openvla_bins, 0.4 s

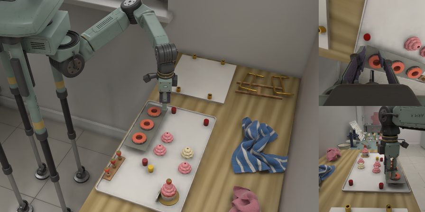R 22 -13 1562, -1 74 68, -3 68 -74, 35. Camera 1940, 0 -74 -68

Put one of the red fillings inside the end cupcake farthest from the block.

152 131 141 127 120 122 75
